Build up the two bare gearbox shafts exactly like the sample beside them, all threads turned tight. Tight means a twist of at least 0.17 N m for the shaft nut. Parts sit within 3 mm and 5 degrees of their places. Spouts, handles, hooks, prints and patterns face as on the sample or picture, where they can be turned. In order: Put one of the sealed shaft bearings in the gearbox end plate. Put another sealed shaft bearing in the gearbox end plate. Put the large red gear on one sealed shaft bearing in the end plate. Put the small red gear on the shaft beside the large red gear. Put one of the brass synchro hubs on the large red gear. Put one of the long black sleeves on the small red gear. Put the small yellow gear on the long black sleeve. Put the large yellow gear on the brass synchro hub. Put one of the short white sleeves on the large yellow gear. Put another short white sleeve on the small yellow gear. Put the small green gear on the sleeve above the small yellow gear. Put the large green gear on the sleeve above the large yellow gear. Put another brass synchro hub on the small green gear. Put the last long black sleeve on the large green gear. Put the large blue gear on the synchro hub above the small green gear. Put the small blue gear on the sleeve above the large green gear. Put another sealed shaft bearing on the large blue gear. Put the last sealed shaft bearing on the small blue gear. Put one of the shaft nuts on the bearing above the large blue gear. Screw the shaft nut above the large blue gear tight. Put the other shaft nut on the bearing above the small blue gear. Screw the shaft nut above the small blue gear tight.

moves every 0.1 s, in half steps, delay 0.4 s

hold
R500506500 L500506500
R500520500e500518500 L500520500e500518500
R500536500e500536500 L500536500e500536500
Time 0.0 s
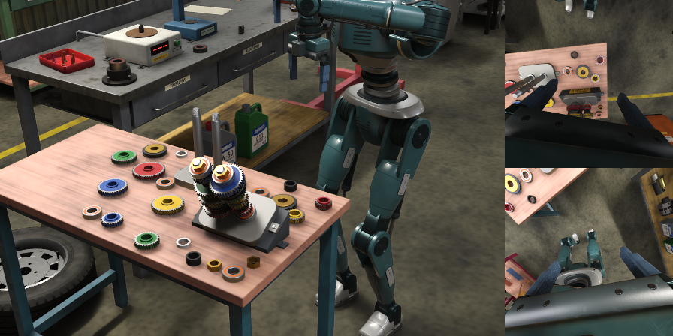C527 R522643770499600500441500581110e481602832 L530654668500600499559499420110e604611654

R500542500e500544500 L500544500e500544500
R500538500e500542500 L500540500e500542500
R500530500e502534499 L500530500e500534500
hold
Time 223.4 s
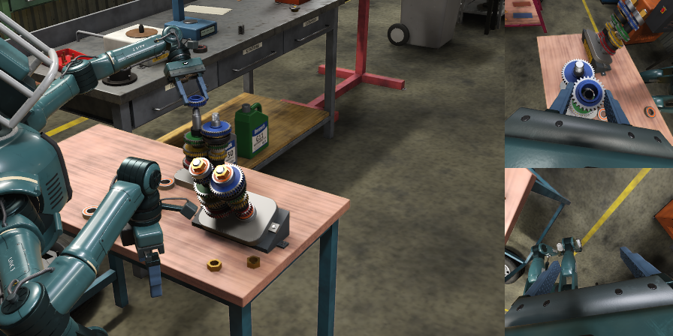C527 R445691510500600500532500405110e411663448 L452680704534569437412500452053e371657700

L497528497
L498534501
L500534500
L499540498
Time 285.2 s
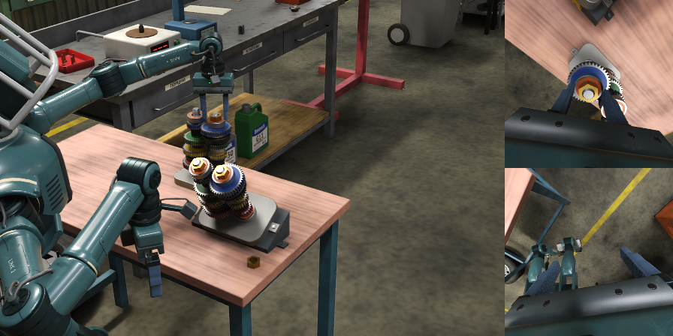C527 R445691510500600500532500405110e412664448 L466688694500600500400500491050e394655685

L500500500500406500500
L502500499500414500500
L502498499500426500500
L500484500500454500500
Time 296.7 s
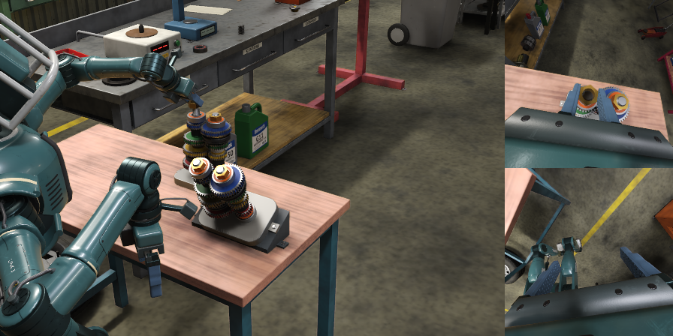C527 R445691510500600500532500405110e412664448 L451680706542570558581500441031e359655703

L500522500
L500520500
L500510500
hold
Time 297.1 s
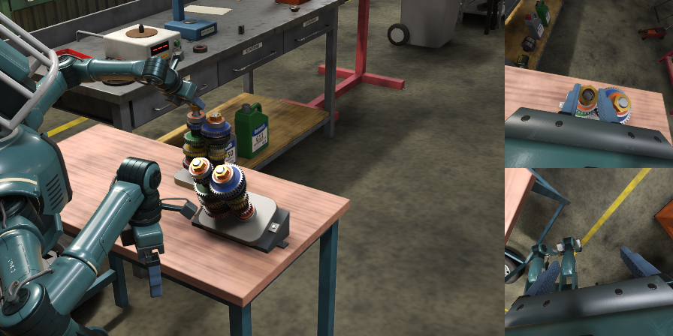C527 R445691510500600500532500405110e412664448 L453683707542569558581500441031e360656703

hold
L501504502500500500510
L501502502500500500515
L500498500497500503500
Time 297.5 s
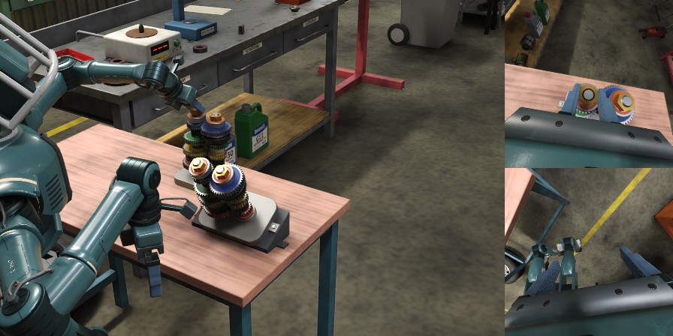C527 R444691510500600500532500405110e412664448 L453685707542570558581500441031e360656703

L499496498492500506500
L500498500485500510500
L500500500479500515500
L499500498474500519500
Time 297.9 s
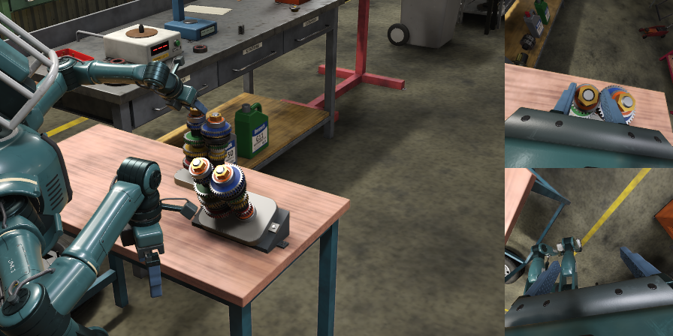C527 R445691510500600500532500405110e412664448 L453686707541571557581500441046e360656703

L499500498471498521500
L499502498471498521500
L499502498472500523500
L499504498472500523500
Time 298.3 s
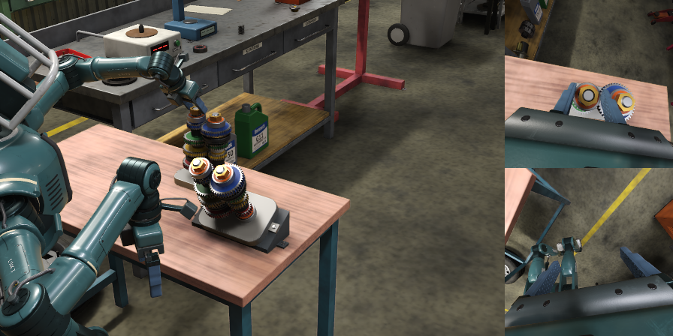C527 R445691510500600500532500405110e412664448 L452686707533583546581500441046e363655702

L500504497471500521500
L499504498472500520500
L497504497474500519500
L499504498479500515500
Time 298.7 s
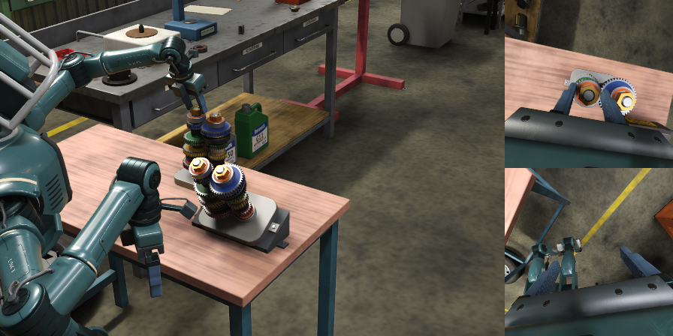C527 R445691510500600500532500405110e412664448 L452686706518595526581501441046e370653699

L499502498484500513500
L499502498489500509500
L499500498494500505500
L500500500497500503500
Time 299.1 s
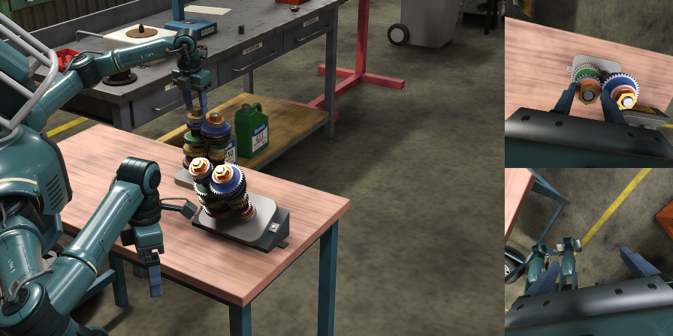C527 R445691510500600500532500405110e412664448 L452687705505600506581500441046e377653696

hold
hold
hold
L497500500
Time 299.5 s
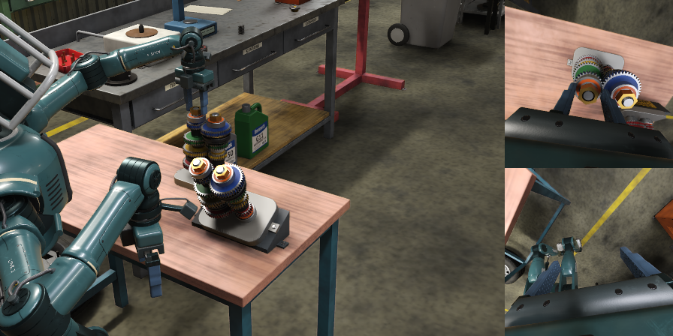C527 R445691510500600500532500405110e412664448 L452687705500600500581500441046e380653695

L496498498500494500500
L497498497500464500500
L499500498500432500500
L500500500500410500500
L500500500500400500500
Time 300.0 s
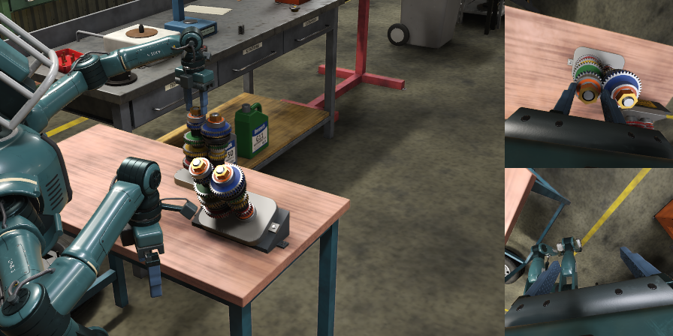C527 R445691510500600500532500405110e412664448 L451687705500600500581500441046e380653695

L500500500500404500500e499492498
L500500500500416500500
L500500500500450500500
L500500500500482500500
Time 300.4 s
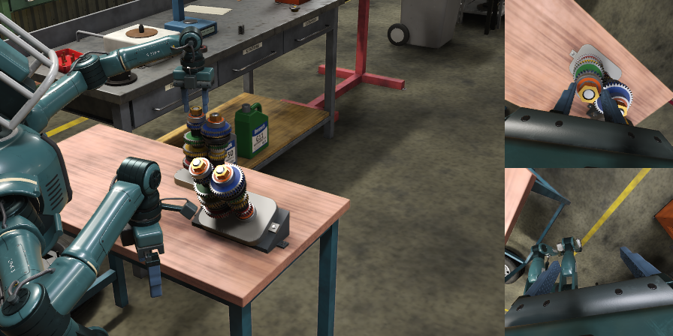C527 R445691510500600500532500405110e412664448 L451687705500600500600500490046e379653695

hold
L500500500500500500480
hold
hold
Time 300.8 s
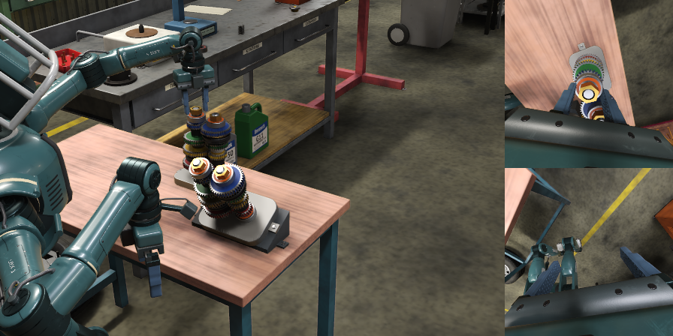C527 R445691510500600500532500405110e412664448 L451687705500600500592500539046e379652695

hold
hold
L500504500499502498492
L500506500499506498500
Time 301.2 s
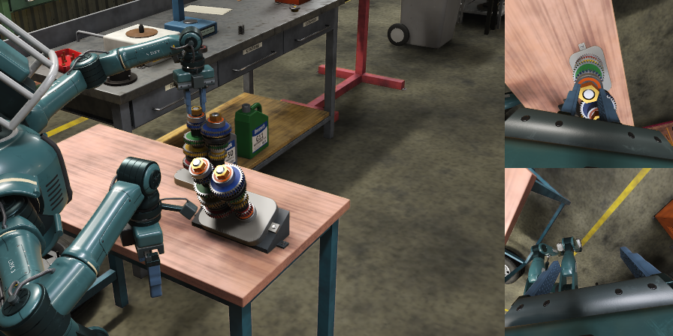C527 R445691510500600500532500405110e412664448 L451687705500600500592500539031e379652695

L500506500500536500500
L500506500500570500500
L500506500500594500500
L500506500500608500500
L500506500500614500500
L500506500500614500500
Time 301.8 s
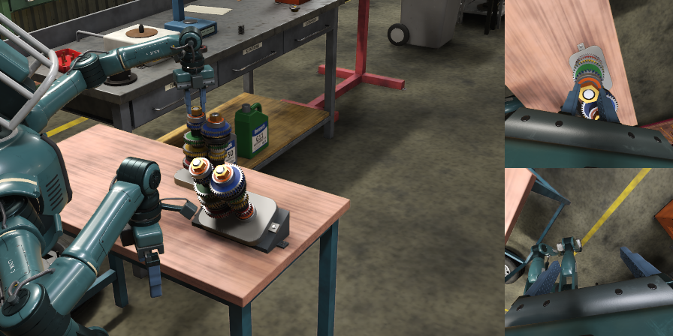C527 R445691510500600500532500405110e412664448 L451687705500600500598500522031e379652695

L500506500500612500500
L500506500500612500500
L500504500500614500500
L498504501500614500500
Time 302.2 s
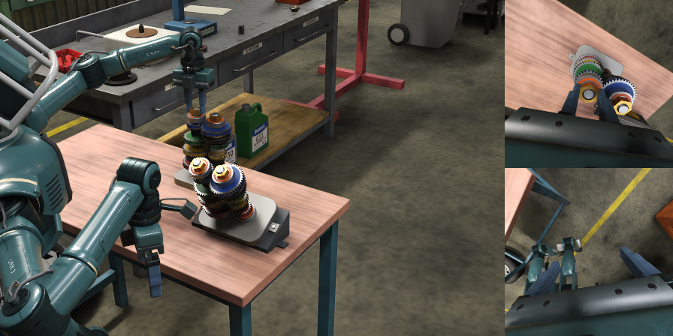C527 R445691510500600500532500405110e412664448 L451687705500600500584500446031e379653695

L500504503500612500500
L500504503500612500500
L500504503500614500500e497496500
L500504503500612500500
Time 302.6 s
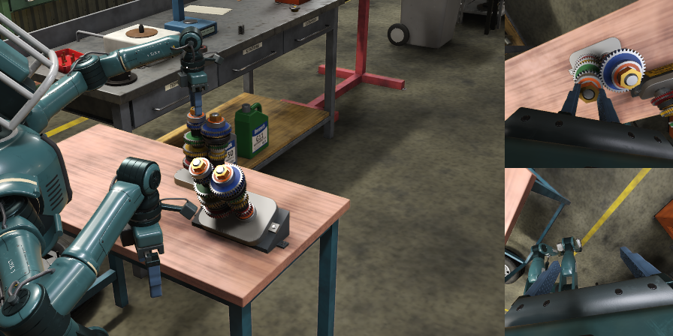C527 R445691510500600500532500405110e412664448 L451687705500600500527500404031e379653695

L500502503500612500500
L501502504500612500500
L501502504500612500500
L501502504500614500500
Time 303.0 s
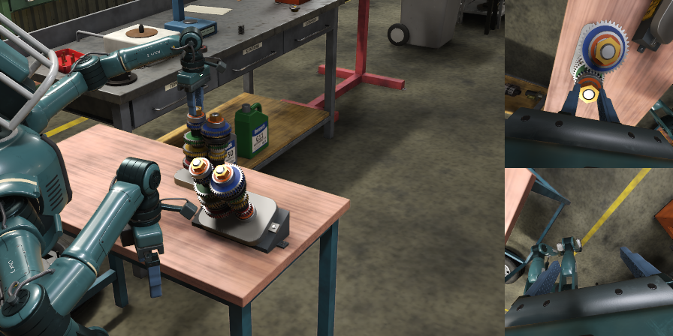C527 R444691509500600500532500405110e412664448 L451687704500600500438500421031e379653695

L501502504500614500500
L501502504502612499500
L501500504502612499500
L502500506500612500500
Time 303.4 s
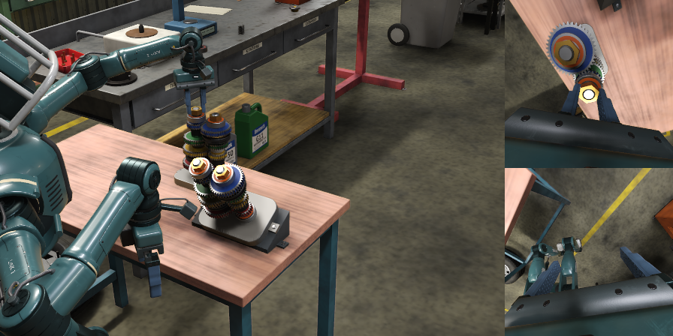C527 R444691509500600500532500405110e412664448 L451687704500600500402500482031e380653695

L504500505500604500500
L504500505502588499500
L504500505502552499500
L504500505500518500500
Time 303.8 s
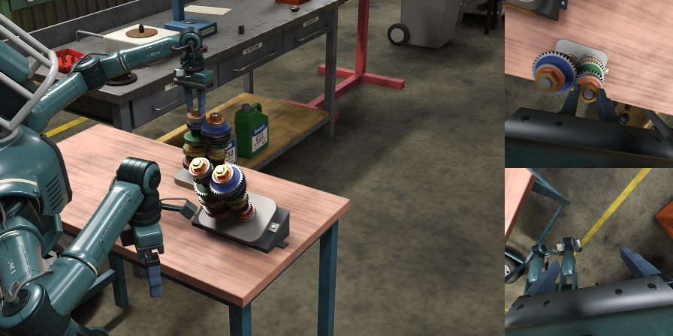C527 R445691510500600500532500405110e412664448 L451687704500600500427500569031e380654695

hold
hold
L504500505502498499512
L504500505502488499500
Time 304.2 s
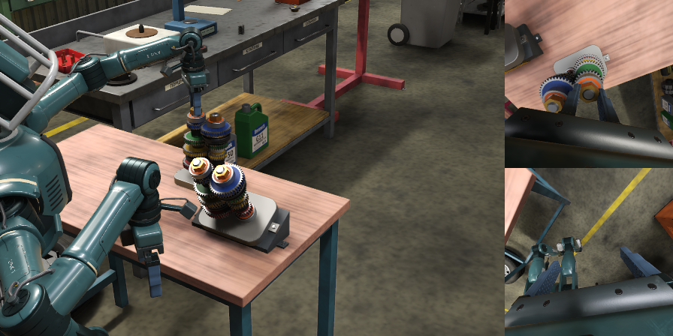C527 R444691510500600500532500405110e412664448 L451687704499600500470500596031e380654695

L503500503500460500500
L500500500500430500500e497494500
L499500498500408500500
L499500498500396500500
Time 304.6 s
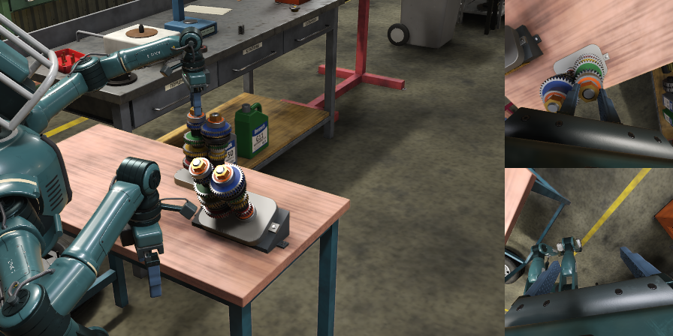C527 R445691510500600500532500405110e412664448 L451687705500600500467500594042e380654695

L500500500499390498500
L500500500499390498500
L500500500500390500500
L500500500500390500500
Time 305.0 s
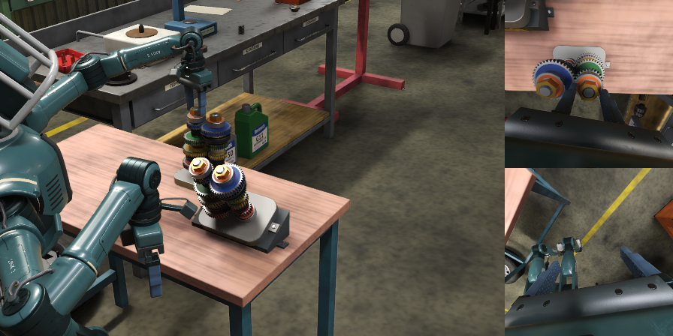C527 R445691510500600500532500405110e412664448 L451687705500600500417499556043e380653695

L502500499500390500500
L500500500500390500500
L500500500500390500500e497496500
L500500500500390500500
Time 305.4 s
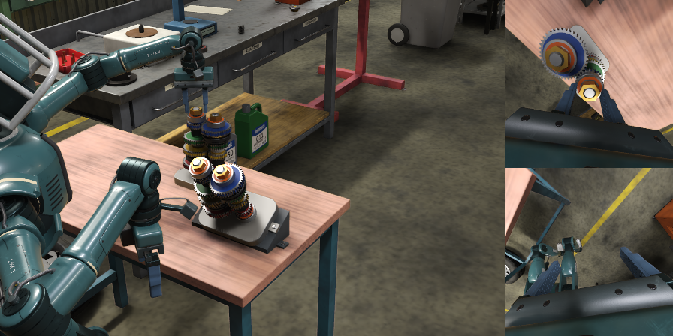C527 R445691510500600500532500405110e412664448 L451687705500600500403500478043e380654695

L500500500500390500500
L500500500500390500500
L500500500500390500500
L500500500500390500500
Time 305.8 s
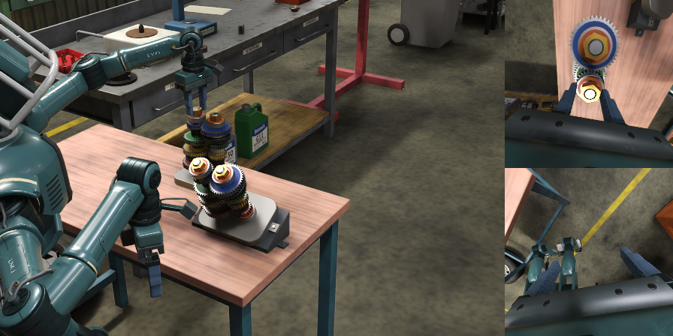C527 R445691510500600500532500405110e412664448 L451687705500600500450500413043e380653695

L500500500500390500500e497494500
L500500500500390500500
L500500500500390500500
L500500500500390500500
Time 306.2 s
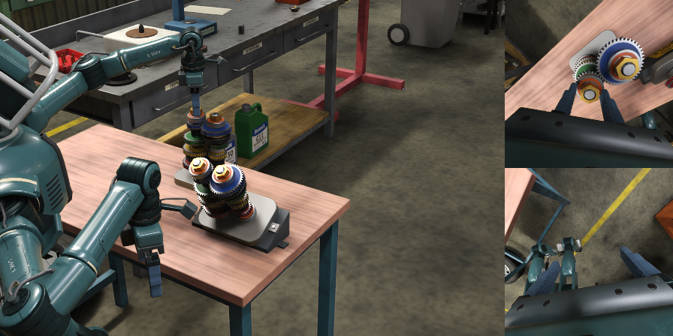C527 R445691510500600500532500405110e412664448 L451687705500600500529500404043e380653695

L500500500500390500500
L500500500500390500500
L500500500500390500500
L500500500500392500500
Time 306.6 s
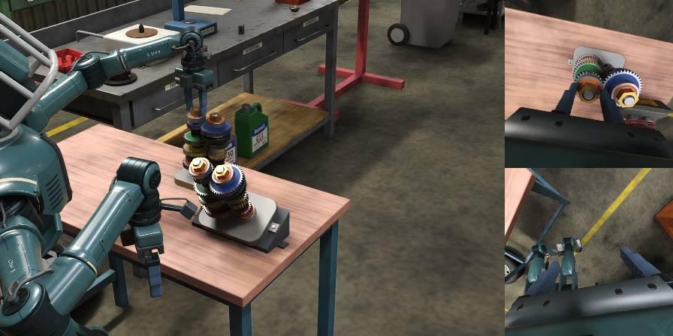C527 R445691510500600500532500405110e412664448 L451687705500600500590500456043e380653695

L500500500500400500500
L500500500500414500483
L500500500500444500500e499492498
L500500500500480500500
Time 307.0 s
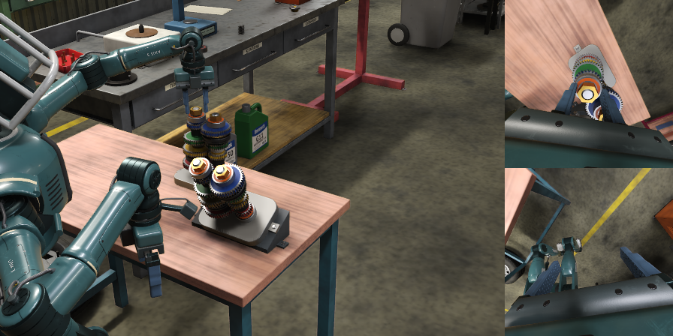C527 R445691510500600500532500405110e412664448 L451687705500600500593500536043e379653695

L504500502500526500500
L504500502500564500500
L503500500500590500492
L503500500500602500500
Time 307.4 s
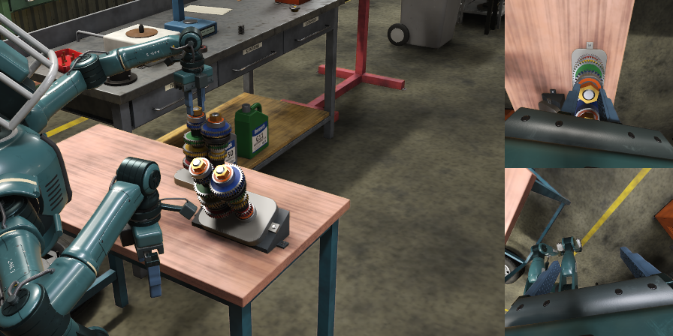C527 R444691510500600500532500405110e412664448 L451687705500600500570500571032e379652695

L503500500500606500500
L503500500500606500500
L502500499500606500500
L502500499499606498500
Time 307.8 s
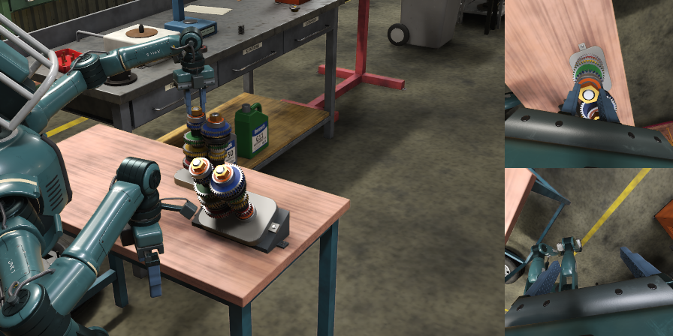C527 R445691510500600500532500405110e412664448 L451687705499600500598501521031e379652695

L500500500500606500500
L500500500500604500500
L500500500500602500500
L500500500500602500500
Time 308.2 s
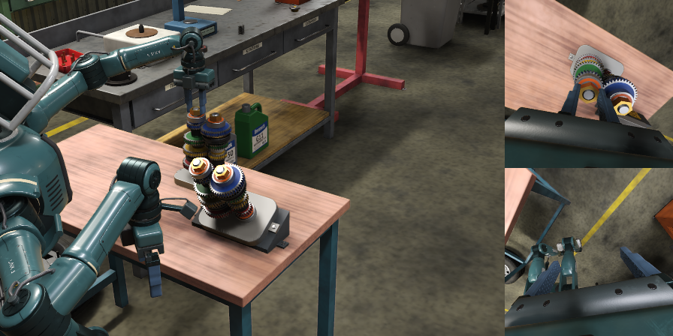C527 R445691510500600500532500405110e412664448 L451687705500600500589501454031e380653695

L498500501500604500500
L498500501500604500500
L498500501500604500500e496494501
L498500501500604500500
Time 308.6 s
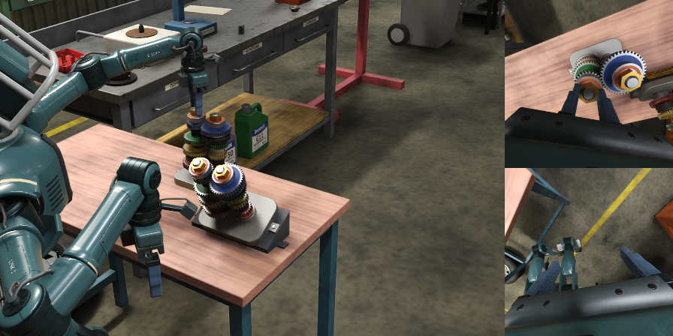C527 R445691510500600500532500405110e412664448 L451687705500600500522500403031e380653695

L498500504500604500500
L498500504500604500500
L498500504500602500500
L498500504500602500500
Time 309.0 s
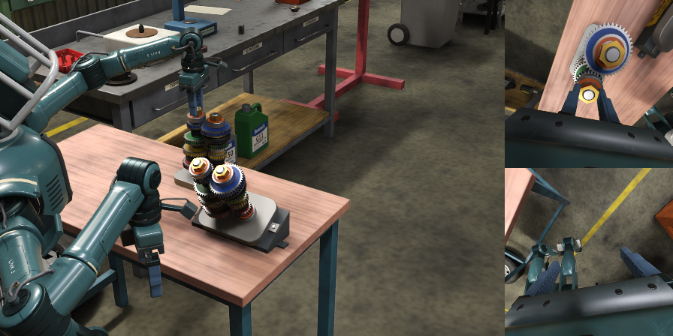C527 R445691510500600500532500405110e412664448 L451687704500600500447500415031e379653695

L498500504500602500500
L499500506500602500500
L499500506500604500500
L501500504500604500500
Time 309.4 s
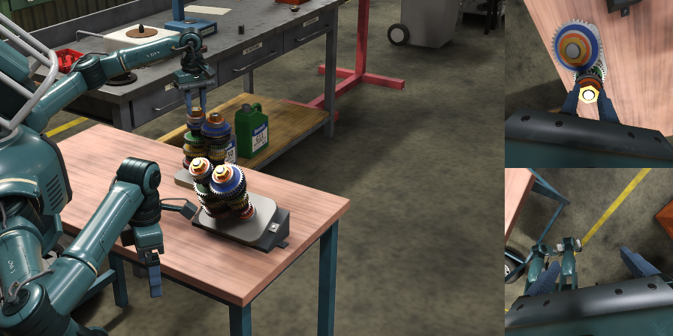C527 R445691510500600500532500405110e412664448 L451688704500600500403500476031e379653695

L501498504500602500500
L501498504500600500500
L501498504502594499500
L503498503502580499500
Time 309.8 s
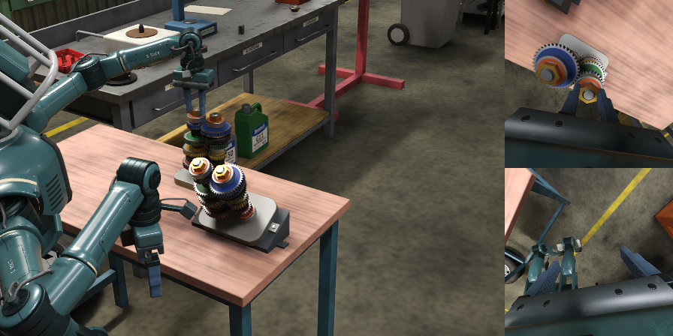C527 R445691509500600500532500405110e412664448 L451688704500600500409500542031e379654695

L503498503500548500500
hold
hold
hold
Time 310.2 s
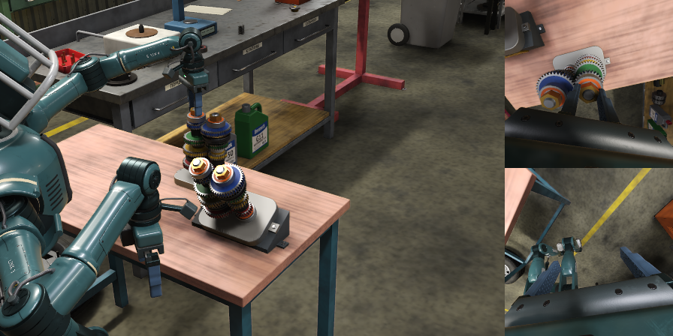C527 R445691510500600500532500405110e412664448 L451688704499600500466500594031e379654695

L503498503502496499512
L503498503502488499500
L500500500500458500500
L500500500500428500500e499492498
